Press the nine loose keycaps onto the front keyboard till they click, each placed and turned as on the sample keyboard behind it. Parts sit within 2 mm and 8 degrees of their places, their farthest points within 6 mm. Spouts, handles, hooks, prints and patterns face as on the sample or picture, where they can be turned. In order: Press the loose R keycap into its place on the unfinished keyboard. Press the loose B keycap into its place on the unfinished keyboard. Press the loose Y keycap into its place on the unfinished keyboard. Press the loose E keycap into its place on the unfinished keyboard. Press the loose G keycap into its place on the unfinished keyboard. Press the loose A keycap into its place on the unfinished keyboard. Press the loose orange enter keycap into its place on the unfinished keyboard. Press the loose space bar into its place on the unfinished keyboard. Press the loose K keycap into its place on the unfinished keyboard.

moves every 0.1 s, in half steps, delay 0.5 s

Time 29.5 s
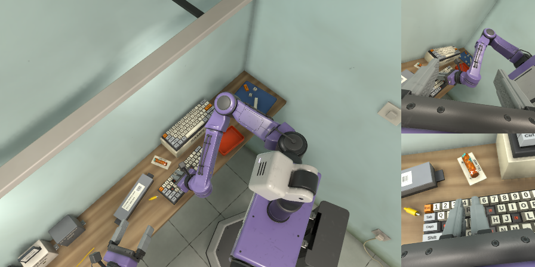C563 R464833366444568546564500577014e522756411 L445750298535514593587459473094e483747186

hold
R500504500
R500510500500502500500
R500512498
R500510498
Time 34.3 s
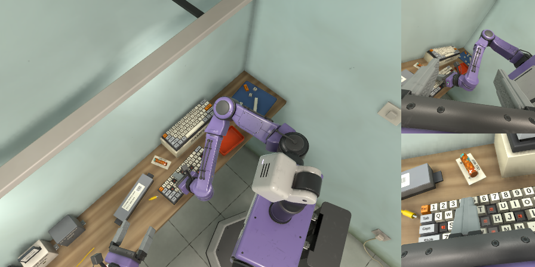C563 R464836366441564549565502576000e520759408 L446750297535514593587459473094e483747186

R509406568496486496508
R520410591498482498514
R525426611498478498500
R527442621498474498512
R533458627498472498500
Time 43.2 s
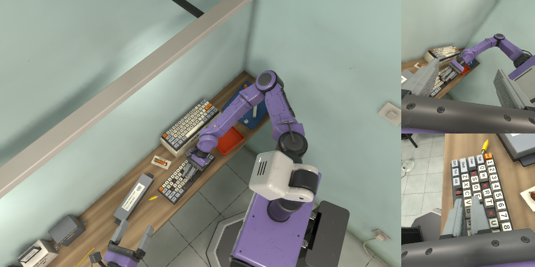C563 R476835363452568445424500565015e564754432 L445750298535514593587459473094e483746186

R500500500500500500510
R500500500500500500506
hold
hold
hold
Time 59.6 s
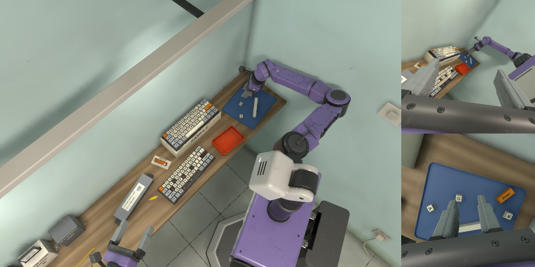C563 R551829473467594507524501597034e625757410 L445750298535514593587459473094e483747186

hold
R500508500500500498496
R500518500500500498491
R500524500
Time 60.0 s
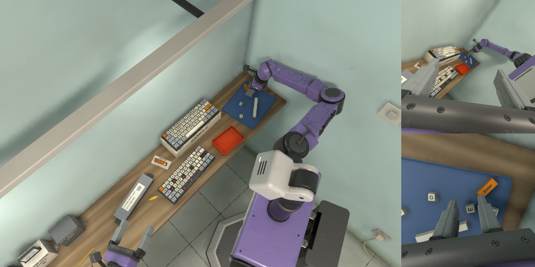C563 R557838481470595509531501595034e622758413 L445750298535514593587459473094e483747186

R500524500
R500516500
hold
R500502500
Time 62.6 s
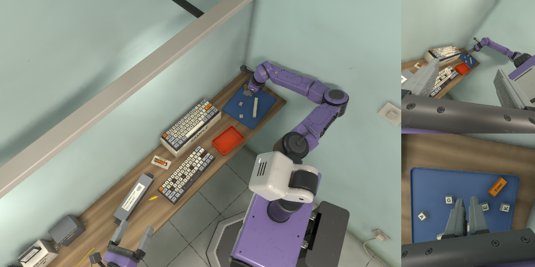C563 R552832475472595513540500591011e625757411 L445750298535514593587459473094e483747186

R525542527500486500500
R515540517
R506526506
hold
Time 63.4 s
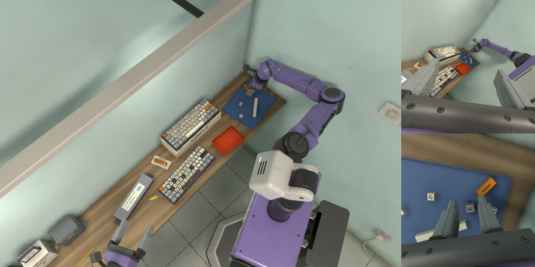C563 R557838481471595509531500595034e622758413 L445750298535514593587459473094e483747186

R498516500500500502491
R498520500
R498520500500500500488
R500516500
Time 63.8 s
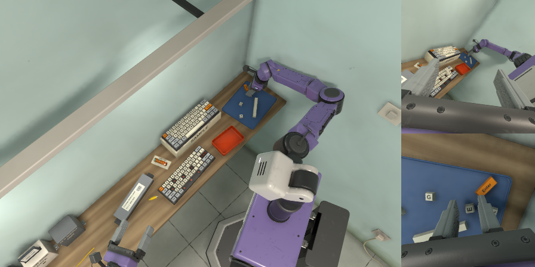C563 R557838481471595509531500595034e622758413 L445750298535514593587459473094e483747186

R500510500
hold
hold
hold
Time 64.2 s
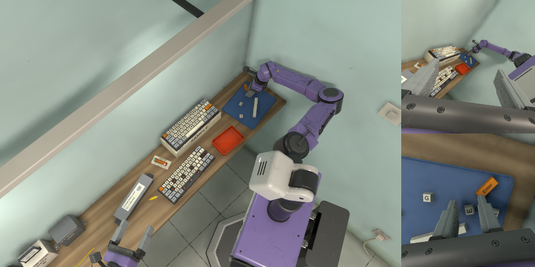C563 R557841481470595509531500595033e621759413 L445750298535514593587459473094e483747186

R500500500500500500491
hold
hold
hold
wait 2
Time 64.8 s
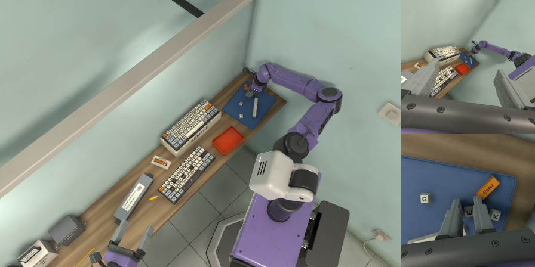C563 R557843481471595509531500595022e621759414 L445750298535514593587459473094e483747186

R500494500
R500484498
R494466492500504500500
R487448481500508500500
R466432461500518500500
R449426440500530500500
R433430421500540500500
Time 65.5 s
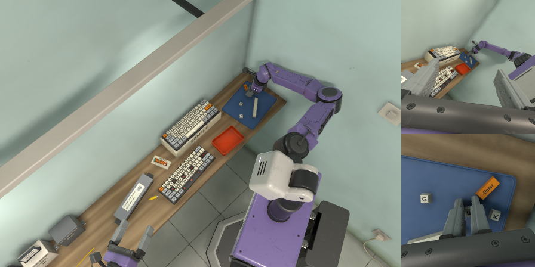C563 R557842481471595509531500595015e621759414 L445750298535514593587459473094e483747186

R426440411500544500500
R422452407500546500500
R420462405498548500500
R420470405498548500500
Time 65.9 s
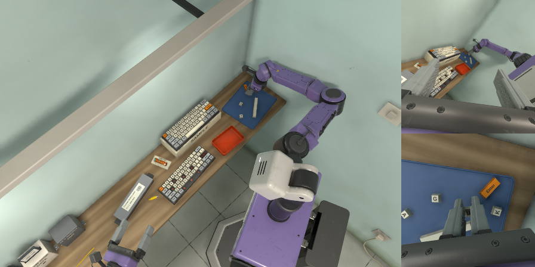C563 R555835478471595511535500594015e623758412 L445750298535514593587459473094e483747186

R420476405498548500500
R420482405498548500500
R420486403498548500500
R422492403498550500500
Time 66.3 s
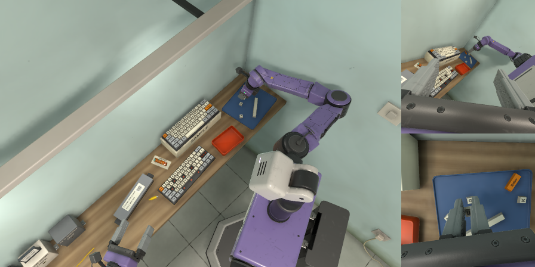C563 R543824464475595518556500583015e626757409 L445750298535514593587459473094e483746186

R422494403500550500500
R422498403500548500500
R422498403500548500500
R422500401500548500500
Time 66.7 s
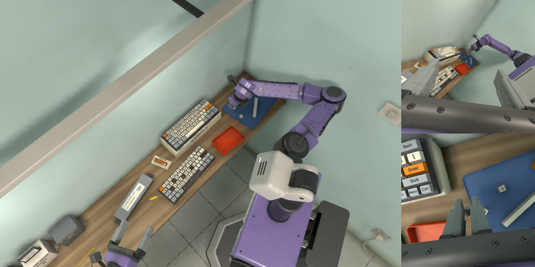C563 R530820448481595523577500564015e621756414 L445750298535514593587459473094e483747186

R422498401500548500500
R422500401500548500500e341472525
R422502401498548502500
R422506399498548502500
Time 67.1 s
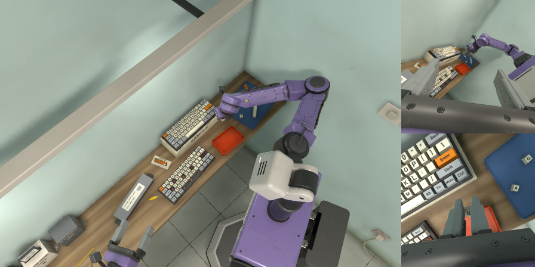C563 R517819432488595528592500540015e606753425 L445750298535514593587459473094e483747186

R422506399498548502500
R422508399500548500500
R422512399500548500500
R422516397500548500500
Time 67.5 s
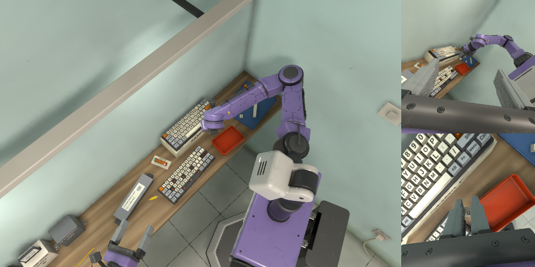C563 R504819415496595530599500513015e580746432 L445750298535514593587459473094e483746186

R422520397500548502500
R422526397500548502500
R422532399500546502500
R426542403500544500500
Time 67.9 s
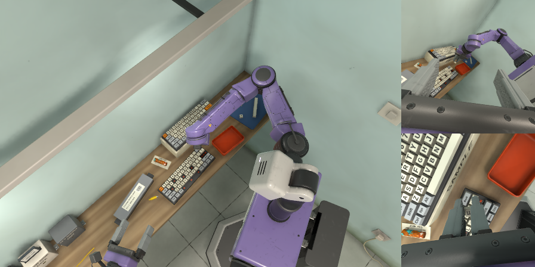C563 R491820399504595530599500485015e554745430 L445750298535514593587459473094e483746186

R434550413500540500500
R453550436500530500500
R472544463500518502500
R487528485
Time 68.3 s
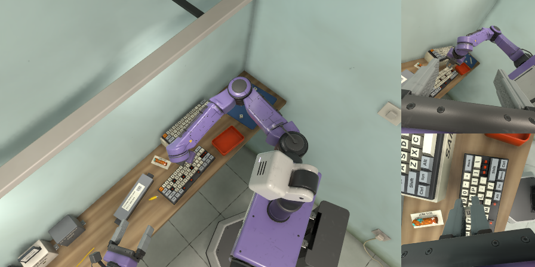C563 R478823381513595528591500458015e532749419 L445750298535514593587459473094e483746186

hold
hold
hold
hold
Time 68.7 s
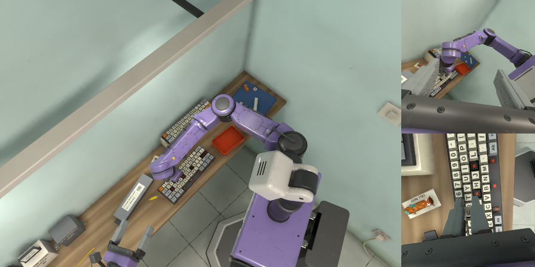C563 R466830366520595524578500438015e517757405 L444750298535514593587459473094e483746186

R498508502
R498514502
R498518502
R498516502
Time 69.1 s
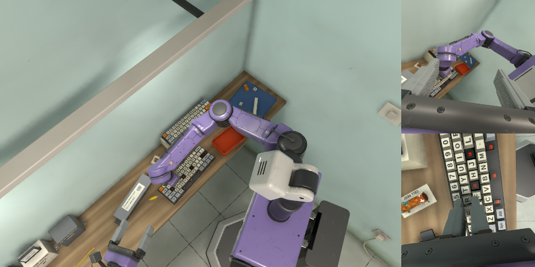C563 R465834364520595524576500435015e516759403 L445750298535514593587459473094e483746186

R500512500500502500500
R500508500
hold
hold
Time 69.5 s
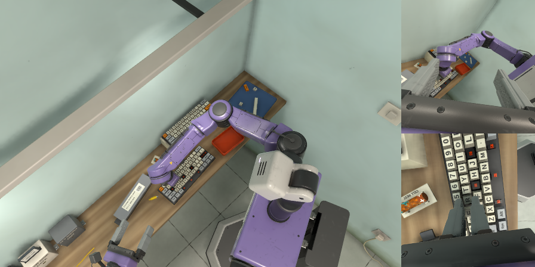C563 R465835364520595524576500435015e516760403 L445750298535514593587459473094e483746186

hold
R500500500500500500506
hold
hold
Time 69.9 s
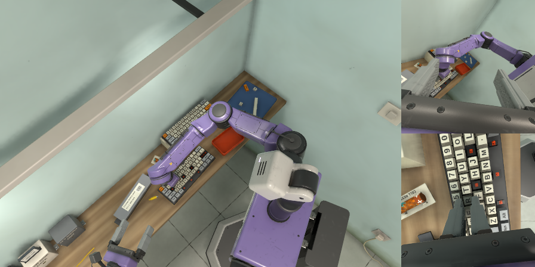C563 R464837364520595524576500435015e516761402 L445750298535514593587459473094e483746186

hold
hold
hold
R500496500
R500494500500500500479
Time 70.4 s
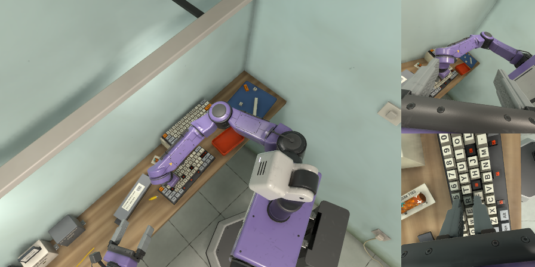C563 R464837364520595523575500434021e516762402 L445750298535514593587459473094e483746186

R500494500
R502496500
hold
R500500500
R500510500
R500518502
R502524502
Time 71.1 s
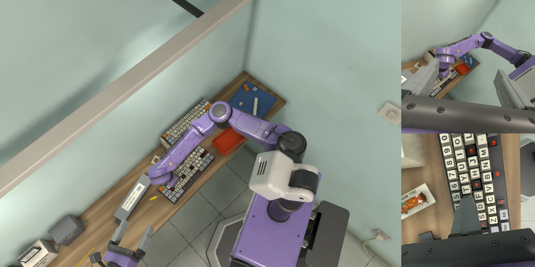C563 R464837364520595524576500434000e516761402 L445750298535514593587459473094e483746186

R504526504
R504532506
R504536508
R504540508
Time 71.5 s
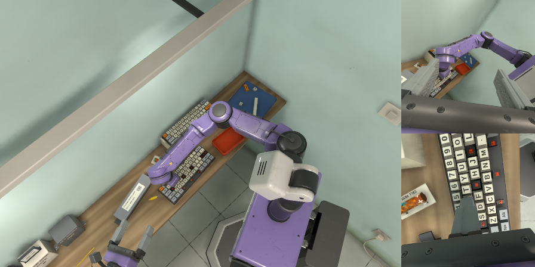C563 R464837364520595523575500434000e516761402 L445750298535514593587459473094e483746186

R504542508
hold
hold
R502518504
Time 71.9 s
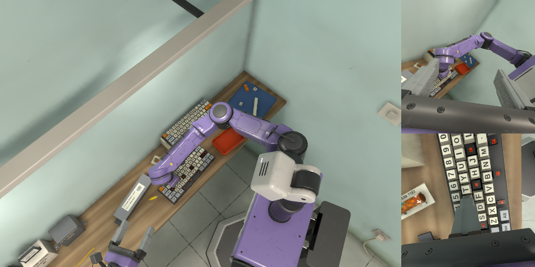C563 R464838364519595524575501434000e516762402 L445750297535514593587459473094e483746186

R504492504500498496500
R515460519500490494500
R532432541502480496510
R553418566504468496508
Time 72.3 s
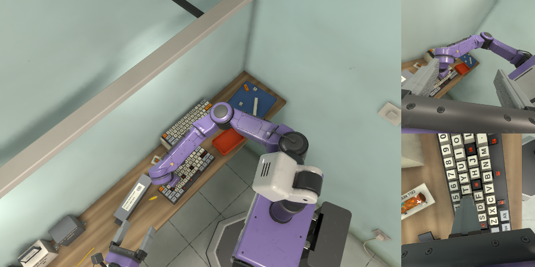C563 R464838364518595523575502434000e516762402 L446750297535514593587459473094e483746186

R570426587506460496510
R578444599508454494500
R578458603508452494509
R578470603508450494500
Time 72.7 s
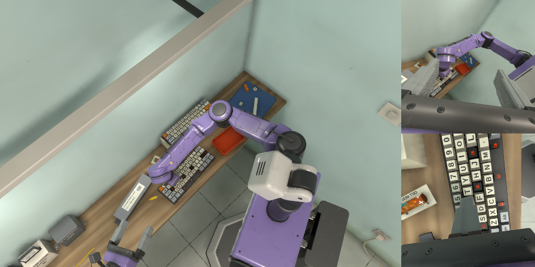C563 R465835366520595524577500437000e516761403 L444751298535514593587458473094e483747186

R578476603510450494507
R580480601510450496500
R580486601512452497506
R580490601512452499500
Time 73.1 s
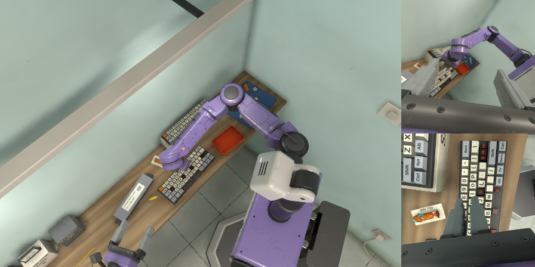C563 R476823380515594531590501456021e526750415 L445750298535514593587459473094e483746186

R578496601512452499500e651504532
R578498601514452501500
R578500599514452501500
R578498595514452501500
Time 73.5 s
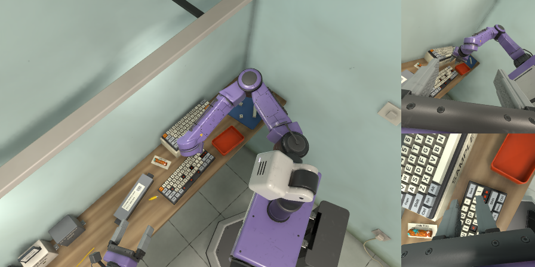C563 R489819397506592539599500483034e544743426 L445750298535514593587459473094e483746186

R578500593514452503500
R578502593514452505500
R578506595516452505500e692584400
R578510595516454507500e669568381
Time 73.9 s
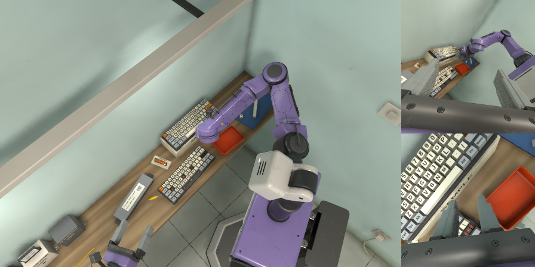C563 R501818414494589546599501511034e568742432 L445750298535514593587459473094e483747186

R578516595516454507500
R578522595516454509500
R578528593514452511500
R578536593513452513500
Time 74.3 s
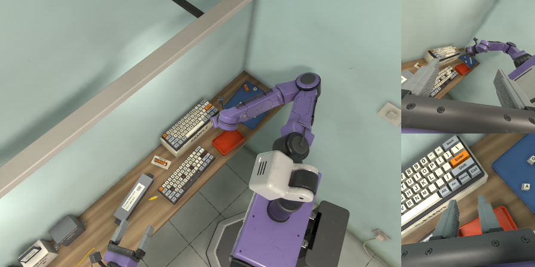C563 R514818430479585548592501539034e601753427 L445750298535514593587459473094e483747186

R576542593513454515500
R572554587513458515500
R565562577511464512500e504476502
R546560556510474510500
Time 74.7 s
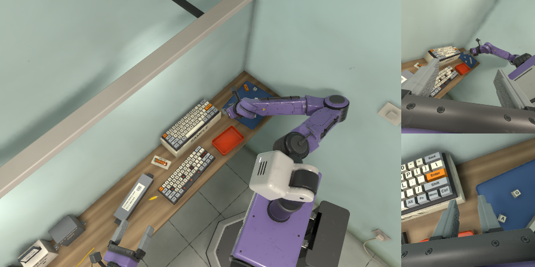C563 R527821446463580547578500562034e627762407 L445750298535514593587459473094e483746186

R527550535
R511530516
hold
hold
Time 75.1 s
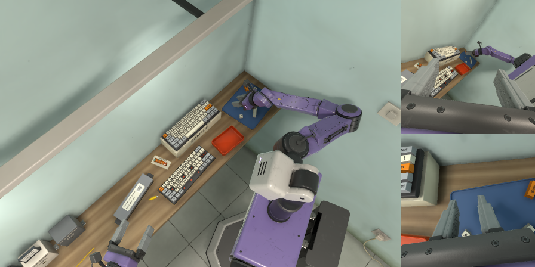C563 R539829461445574539559501581034e635761396 L445750298535514593587459473094e483746186

hold
hold
R498508498500498500496
R498516498500498500492
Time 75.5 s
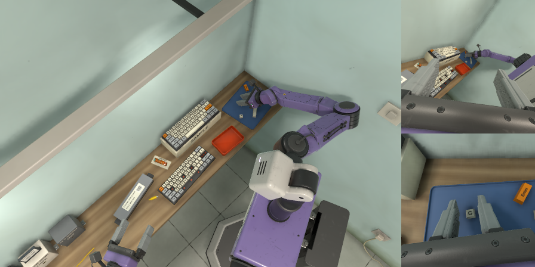C563 R544837467439571537552500585034e634760398 L445750298535514593587459473094e483747186

R498522498
R500522500500498500496
R500516500
R500510500
hold
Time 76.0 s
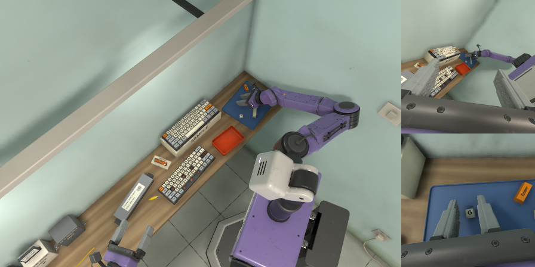C563 R544837467439571537552500586030e634760398 L445750298535514593587459473094e483747186

hold
hold
R500500500500500500491
hold
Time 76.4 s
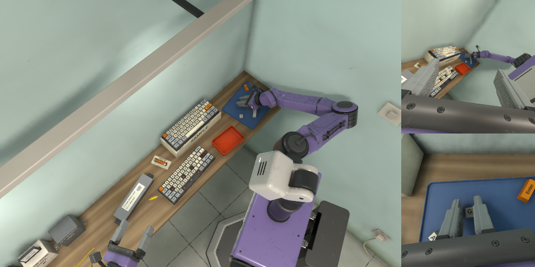C563 R544841467439571536551500586022e633761399 L445750298535514593587459473094e483747186

hold
hold
hold
hold
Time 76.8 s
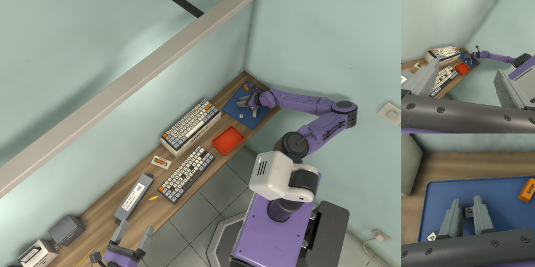C563 R544841467439571536551500586022e633761400 L445750298535514593587459473094e483747186

R500494500
R500484500
R494462498
R486438493500502500500
R465414482
R445402474500502498500
R424402461498504498500
R408410452498504498500
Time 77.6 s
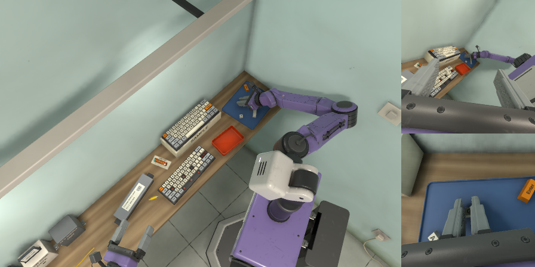C563 R544841467439571536551500586015e633761399 L445750298535514593587459473094e483747186

R398422444498504498500
R393432437500504498500
R391446427500506498500
R391456421
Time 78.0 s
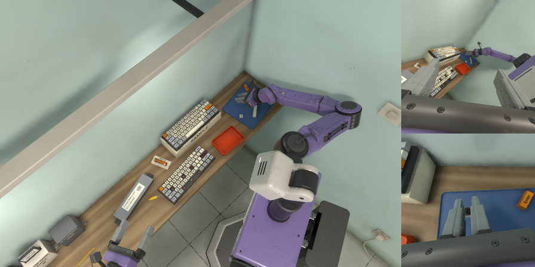C563 R539828465439571536551500586015e635758398 L445750298535514593587459473094e483747186

R394468413498506500500
R396478407498506500500
R400486400
R404494394500506500500
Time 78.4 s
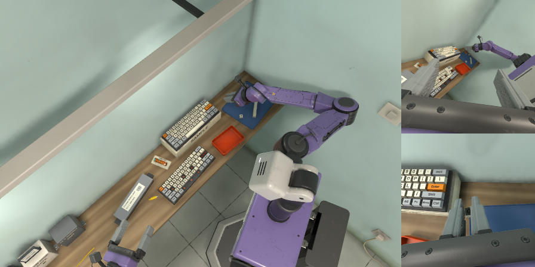C563 R523814456441572537553500585015e631758403 L445750298535514593587459473094e483747186

R413498390500506500500
R419500384500506500500
R425504381500506500500
R431508375500506500500
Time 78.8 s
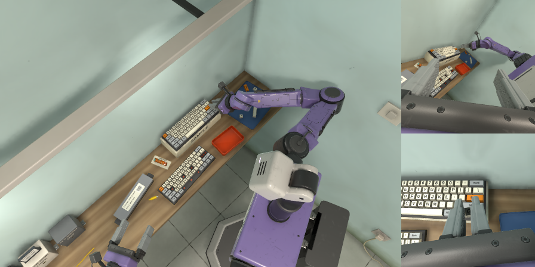C563 R505808442443573538556500583015e620758415 L445750298535514593587459473094e483747186

R437516371500506502500e317460516
R443522369502504502500e318474498
R451532370502504502500
R457540370502504502500
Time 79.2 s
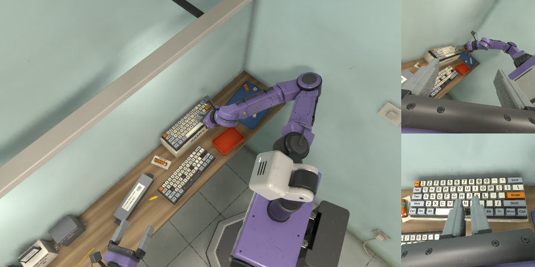C563 R490808424445573540559500581015e598751428 L445750298535514593587459473094e483747186

R465552372500504502500
R471562377500504502500
R479576391500504502500
R484584407
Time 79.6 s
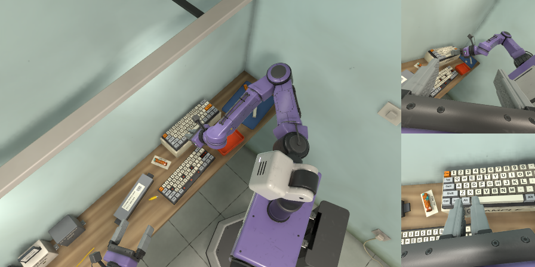C563 R479810403446572543562500578015e568744432 L445750298535514593587459473094e483746186

R491578438
R498562464
R501536486500500500500
hold
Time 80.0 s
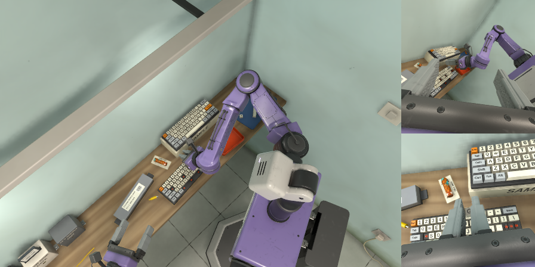C563 R473818381447571545564500576015e539745424 L445750298535514593587459473094e483747186

R500504500
hold
hold
R500506498
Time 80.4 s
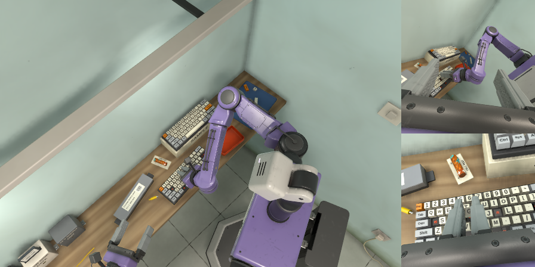C563 R471831369447571546566500576015e525752414 L445750298535514593587459473094e483747186

R502514498
R502518498
R502516500
R500510500
R500506500
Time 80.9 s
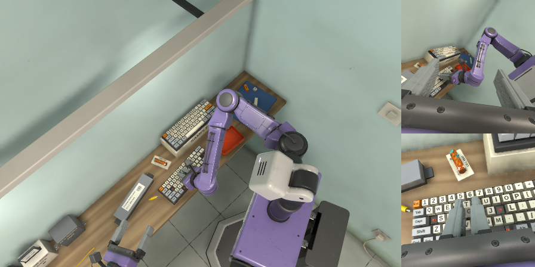C563 R471833368447571546565500576015e524754413 L445750298535514593587459473094e483747186

hold
hold
hold
R500500500500500500506
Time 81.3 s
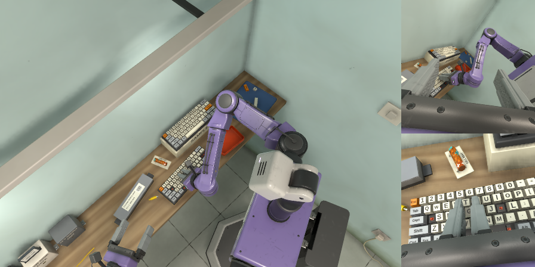C563 R471835368447571546566500576015e523755412 L445750298535514593587459473094e483747186

hold
hold
hold
hold
hold
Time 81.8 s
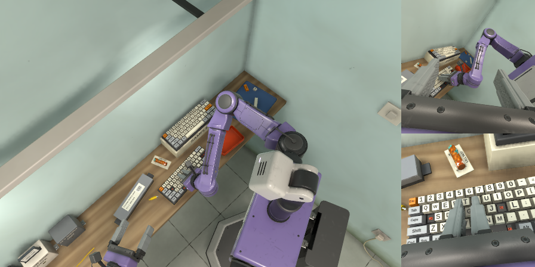C563 R471836368447571546565500576015e523756412 L445750298535514593587459473094e483747186

R500496500
R500492500500500500479
hold
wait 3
R502508500
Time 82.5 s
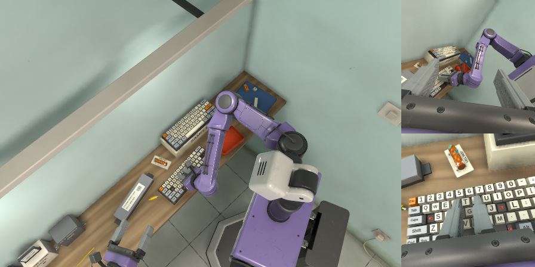C563 R471836368447571546565500576021e523756412 L445750298535514593587459473094e483747186

R502516502
R502524504
R502524506
R502530508
R502532508
